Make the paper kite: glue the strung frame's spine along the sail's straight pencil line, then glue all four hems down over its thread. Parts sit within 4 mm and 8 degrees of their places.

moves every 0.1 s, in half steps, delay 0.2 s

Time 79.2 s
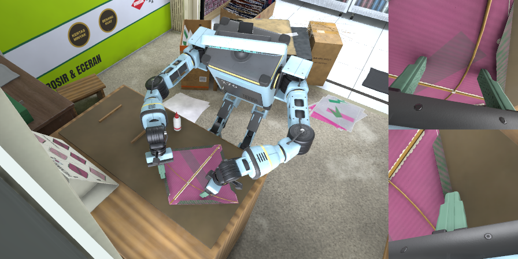C549 R473755399510593463404500473000e461710495 L521757387465592519453500412080e610698409

R504512499
hold
hold
hold
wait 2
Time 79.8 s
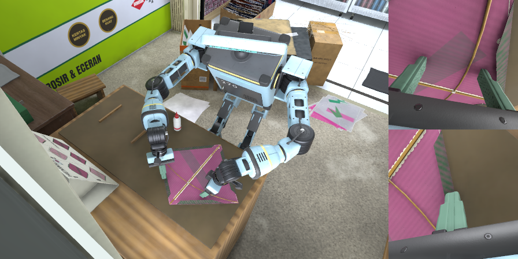C549 R474756399510592463404500473000e461710496 L521757387465592519453500412080e610698409

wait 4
R504508499
R504498499 L500498500
R504484499 L500484500
R502466500 L500464500
R500458500 L500454500
R500474502 L500470500
R500492500
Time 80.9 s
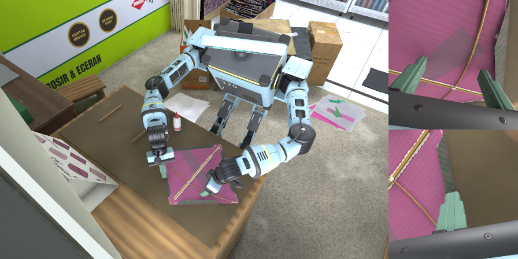C549 R474751399511593464404500472000e460707495 L521751387465592518453500412080e610695409

hold
L500500500
R503496506498498500540 L504494499500500500530
R512474533496496499540 L526472495500496502500
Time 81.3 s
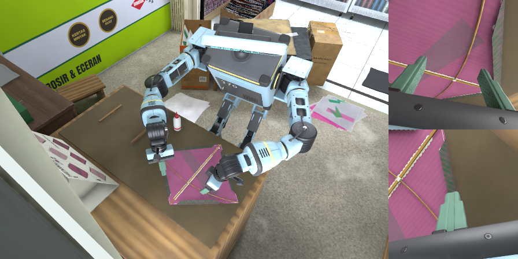C549 R474749399511593464404500472000e460706495 L521749387465592518453500412080e610695409

R523450564494496497540 L547448492503492506500
R529434579492494497540 L561436492503488508500
R529434581492492497540 L562436494503488508500
R529438579494492497540 L559438492503490508500
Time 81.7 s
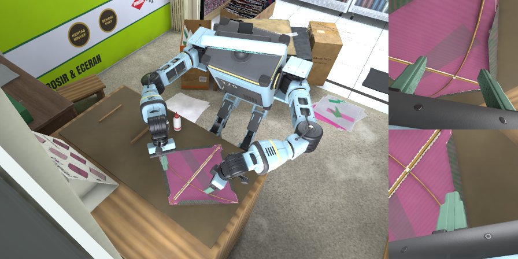C549 R478739410513590459405500469005e450705505 L530739386460590517458499409080e622691408

R528436577493492495540 L559438490505490507500
R531436579491492495540 L561436490505490507500
R531436579491492495540 L561436490503490508500e562476512
R529436579494494497540e474474548 L561436490503490508500
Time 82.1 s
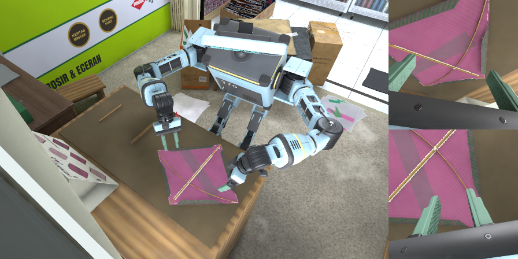C549 R485725427517587454407499463062e442702518 L543726384454587516466499406110e637687409

R528440575494494497533e476470550 L557440490503490506500
R518462546e488484528 L534464496503494504500
R506488515500498498500e495496511 L510490499
hold
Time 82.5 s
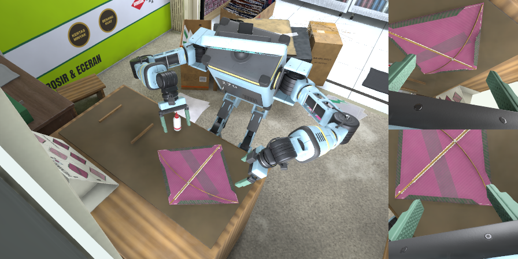C549 R490714441520584450408499460110e437698527 L554714382449585514472499404110e647683412

hold
hold
hold
L477518493500494498460
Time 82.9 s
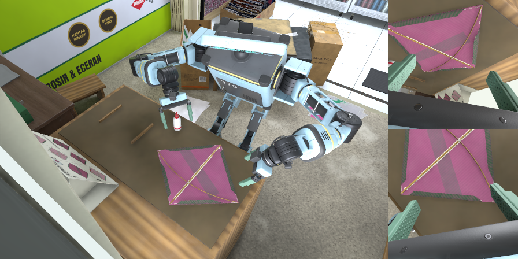C549 R490714442521584451409499460110e437698527 L554714382449585514472499404110e647683412

L456538486499490494460
R498500500 L446548485499488492460
L448546485499488494460
L448544485499488494460
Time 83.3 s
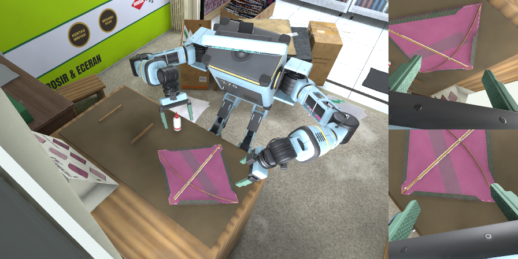C549 R490714442521584451409499460110e437698527 L547720380451586511478500402073e640684410

L447544483499488494460
L447546483497488494460
L448546485497488494470
L448544485499488494500
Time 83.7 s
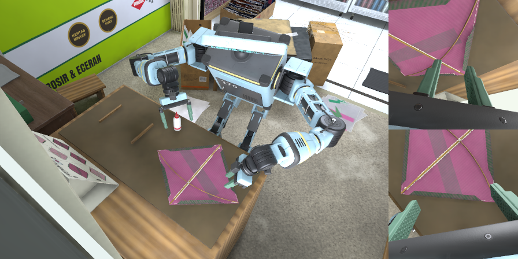C549 R490713442521584451409499460110e437698527 L536729377454588507486501401023e628686408

L448544485499488494500
L450546484497488492500
L450544484497488492500
L452544486499488494500
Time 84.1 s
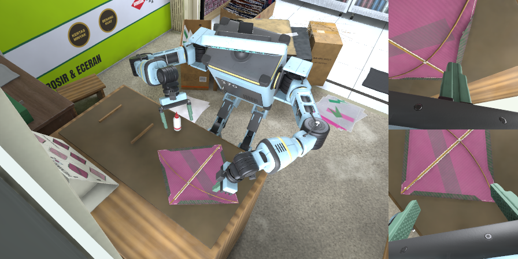C549 R490713442521584451409499460110e437698527 L525739373458591503495501400000e614690408

L458546489499490496500
L473548493498494498500
L490550497
L498544498500498500500
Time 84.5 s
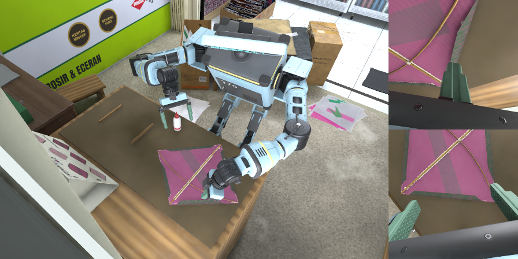C549 R490713442521584451409499460110e437698527 L515749370462592499503500400000e601694410

L500534502
L498518502
hold
hold
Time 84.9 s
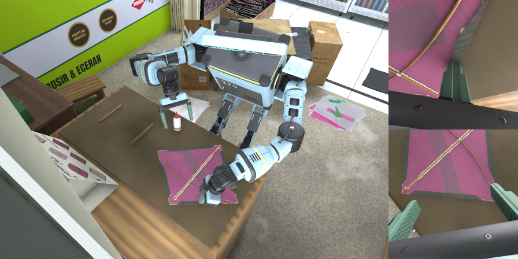C549 R490713442521584451409499459110e437698527 L514756370461592498504500400000e601697411

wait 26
L502510502
L502506502
L502504502
L500498502
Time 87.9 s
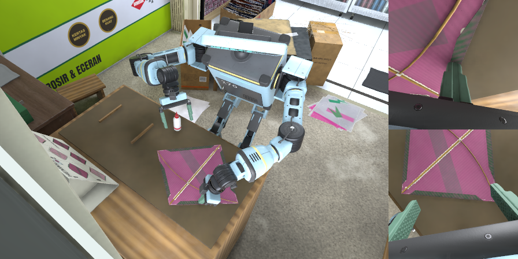C549 R490713442521584451409499460110e437698527 L514756370461592498504500400000e601697411

L500480502
L500464500
L500472500
hold
hold
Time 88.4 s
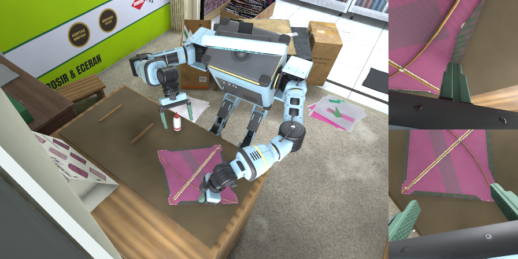C549 R490713442521584451409499460110e437698527 L514751370462592499504500400000e601695411

hold
L536470511500506502540
L569442521499510506540e601462483
L586428523499512508540
L584432525501512508540
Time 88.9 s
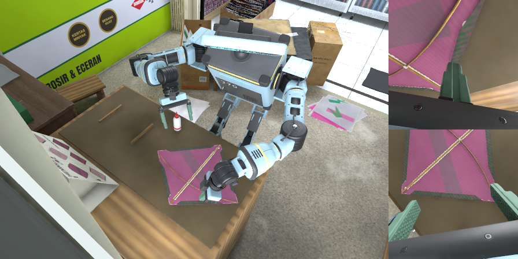C549 R490714442521584451409500460110e437698527 L519747372461592500501500400005e612691409

L582432525503512508540
L582432525503514506540
L584430527501514506540
L584430527501512508540
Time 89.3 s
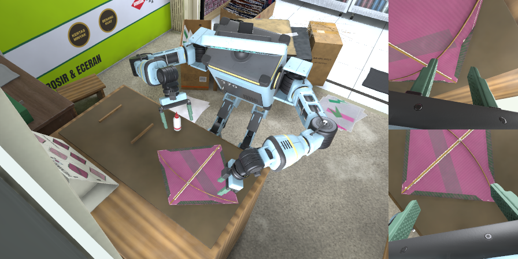C549 R490713442521584451409499459110e437698527 L537732378455589503492500400062e633686409

L582432525503512508500
L578436522503512506500
L548460516501508504500
L517486506
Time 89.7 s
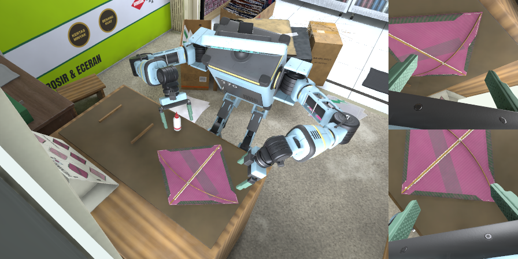C549 R490713442521584451409499459110e437698527 L555717383451587508483499401109e651683414

hold
L500500500
hold
hold
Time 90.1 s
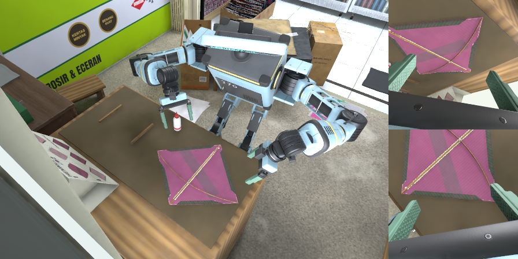C549 R490714442521584451409499460110e437698527 L559714385450586509481499402109e653683414

hold
hold
hold
hold
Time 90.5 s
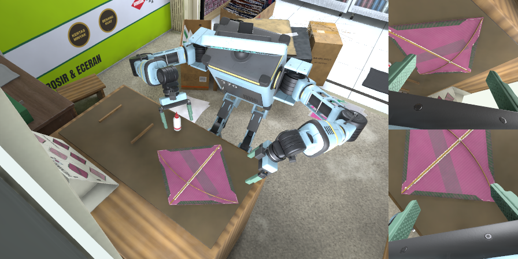C549 R490713442521584451409499460110e437698527 L559714385450586509481499402109e653683414

hold
hold
hold
hold
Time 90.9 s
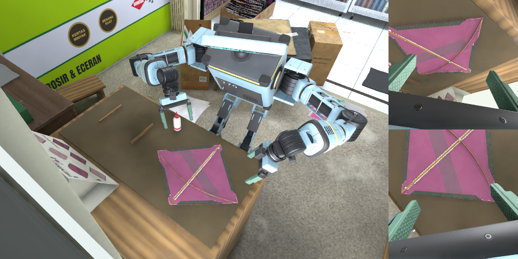C549 R490713442521584451409499460110e437698527 L559714385450586509481499402109e653683414

hold
hold
hold
hold
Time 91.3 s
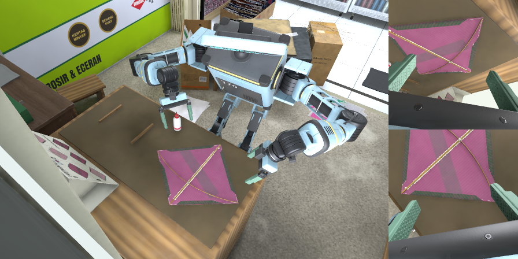C549 R490713442521584451409499460110e437698527 L559714385450586509481499402109e653683414

done
